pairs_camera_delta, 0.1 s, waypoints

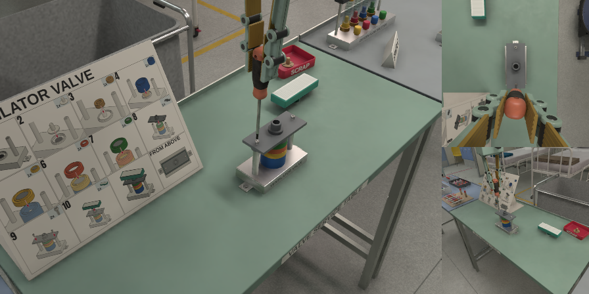R 73 -151 842, 0 76 66, 59 53 -61, 31. Camera 736, 0 -75 -66

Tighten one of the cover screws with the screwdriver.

position x=+0 y=+1 z=+1 rotation rx=+0.0 ry=-22.6 rz=-19.8 grip=-31
